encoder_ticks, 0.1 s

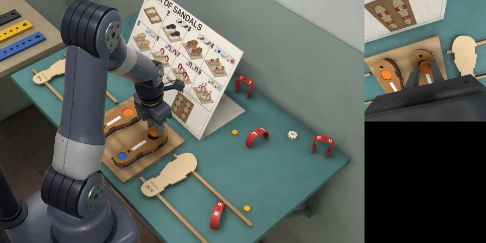R joints -23 30 110 -3 37 25, 395 135 68, 6 -1 -100, 1 -100 1, 30. Torso joints 481. Base. Camera -180 -645 1176, 44 50 -75, 76 -65 0
1786,2387,3300,2012,2469,2331,30,481,0,0,2048

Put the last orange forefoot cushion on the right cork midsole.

1778,2401,3302,2018,2453,2335,25,481,0,0,2048
